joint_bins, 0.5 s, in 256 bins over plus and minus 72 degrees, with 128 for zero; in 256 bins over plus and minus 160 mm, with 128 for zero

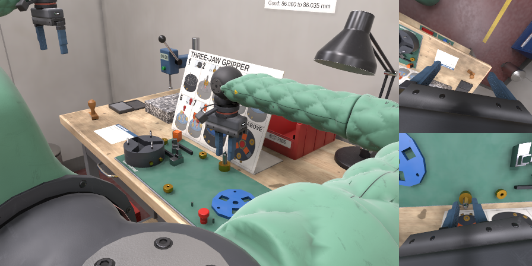R joints 85 16 -89 97 -95 90 -95, 724 133 60, 0 0 -100, 7 100 0, 30. L joints 60 87 -35 101 93 -115 14, 588 714 316, 0 0 -100, 0 100 0, 110. Torso joints 667. Camera 11 -320 508, 72 55 -41, 61 -80 0

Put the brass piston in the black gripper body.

127 128 127 127 127 127 128 1 128 128 128 128 128 128 128 255 128
